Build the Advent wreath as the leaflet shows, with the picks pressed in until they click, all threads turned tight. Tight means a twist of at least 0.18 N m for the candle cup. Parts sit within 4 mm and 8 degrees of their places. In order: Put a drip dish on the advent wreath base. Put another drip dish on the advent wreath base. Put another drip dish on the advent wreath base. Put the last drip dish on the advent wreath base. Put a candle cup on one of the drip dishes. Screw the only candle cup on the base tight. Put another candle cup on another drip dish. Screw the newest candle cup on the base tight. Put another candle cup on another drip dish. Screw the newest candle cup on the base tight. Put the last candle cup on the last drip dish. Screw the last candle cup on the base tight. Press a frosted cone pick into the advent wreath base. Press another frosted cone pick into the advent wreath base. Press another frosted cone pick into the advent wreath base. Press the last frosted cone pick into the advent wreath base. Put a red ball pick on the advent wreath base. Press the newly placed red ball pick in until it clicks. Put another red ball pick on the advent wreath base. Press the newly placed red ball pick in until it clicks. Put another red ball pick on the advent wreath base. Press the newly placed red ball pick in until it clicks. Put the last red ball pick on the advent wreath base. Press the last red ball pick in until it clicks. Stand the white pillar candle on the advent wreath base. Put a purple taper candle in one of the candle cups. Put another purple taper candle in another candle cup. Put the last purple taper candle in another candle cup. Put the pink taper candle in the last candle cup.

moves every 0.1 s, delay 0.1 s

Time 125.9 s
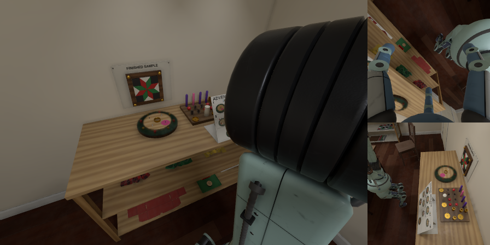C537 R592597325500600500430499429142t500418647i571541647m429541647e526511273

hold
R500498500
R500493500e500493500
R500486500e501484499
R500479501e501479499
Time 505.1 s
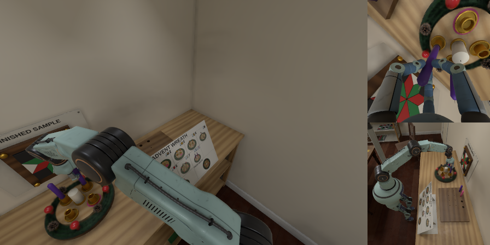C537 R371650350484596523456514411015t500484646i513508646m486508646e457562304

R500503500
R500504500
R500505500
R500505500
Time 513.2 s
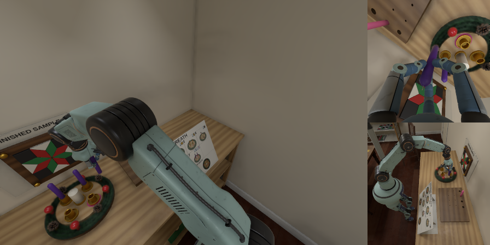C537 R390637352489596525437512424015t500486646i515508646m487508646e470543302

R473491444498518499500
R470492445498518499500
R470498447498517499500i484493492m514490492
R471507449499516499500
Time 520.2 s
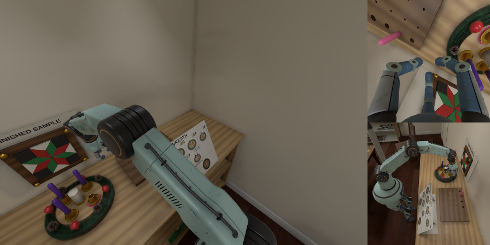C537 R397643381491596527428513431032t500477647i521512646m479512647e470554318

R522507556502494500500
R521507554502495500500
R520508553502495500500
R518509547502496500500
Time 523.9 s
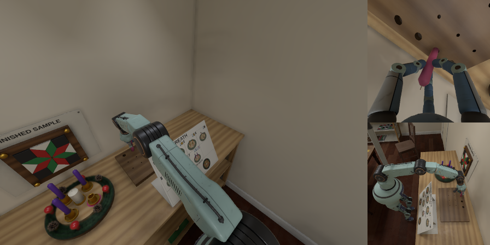C537 R411668419489595529437516424015t500485646i514508646m487508646e473582338

R499465494
R495461484
R490464467499500500500
R487470452
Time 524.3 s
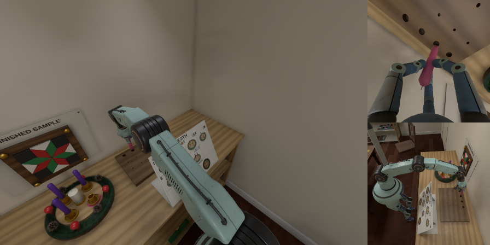C537 R410655416488595530437516424015t500485646i514508646m487508646e474572335

R485479443499500499500
R483486439498500499500
R482492438497500499500
R483494439497500499500
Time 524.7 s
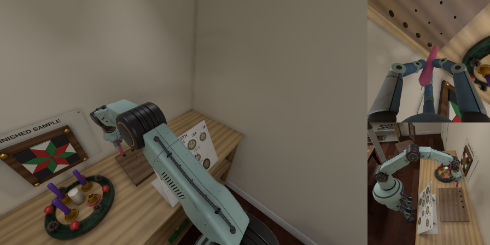C537 R403645389489595528437515424015t500485646i514508646m487508646e473552319

R483495439
R483495439498501499500
R482496438497501499500
R483497439
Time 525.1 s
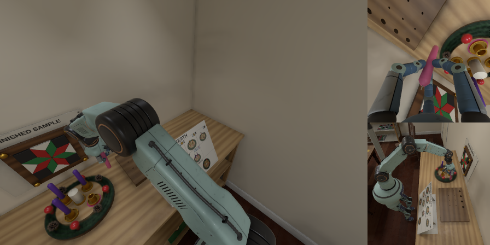C537 R397643366490596526437514424015t500485646i514508646m487508646e471546309

R483498441
R485501447
R489505459
R492509473499500500500
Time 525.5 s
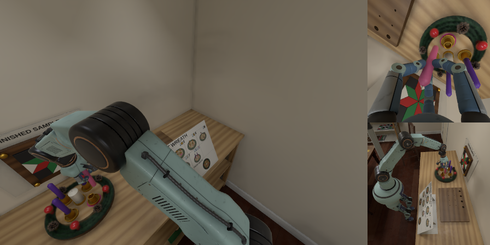C537 R390642340491596525437514424015t500485646i514508646m487508646e469542298

R496514488
R499514497
R500509500499500500500
hold
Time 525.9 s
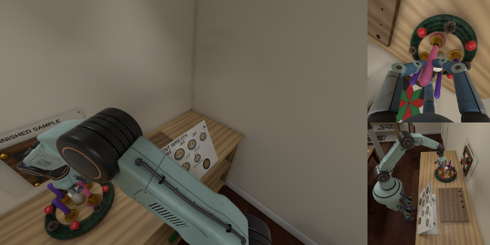C537 R388647333491597524437513424015t500485646i514508646m487508646e466544295

hold
hold
R501501501
R502502502
R502503501
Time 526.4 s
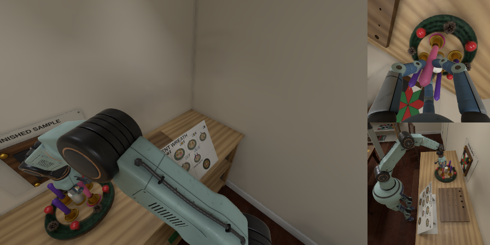C537 R388648333491597524437513424015t500485646i514508646m487508646e466544295

R501503500
R500503500
hold
R500501500
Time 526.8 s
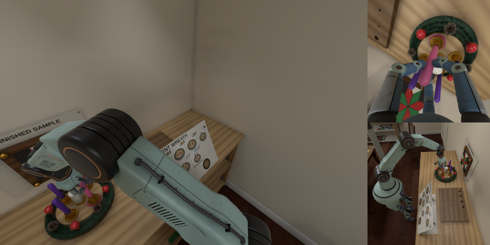C537 R388649333491597524437513424015t500485646i514508646m487508646e466544296

R500501500
R500502500
R500502500
R500502500
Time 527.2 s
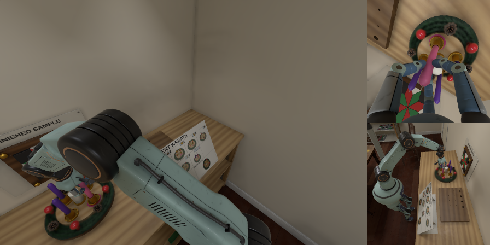C537 R388650333491597524437513424015t500485646i514508646m487508646e466545296

R500502500
R500503500
R500504500
R500505500
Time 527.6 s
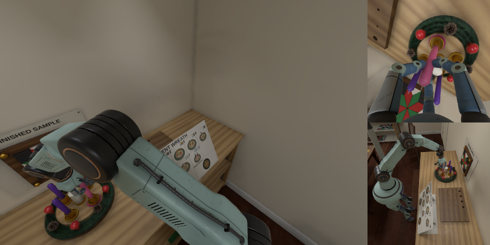C537 R388651333491597524437513424015t500485646i514508646m487508646e465545296

R500506500
R501506500
R500506500
R500506500
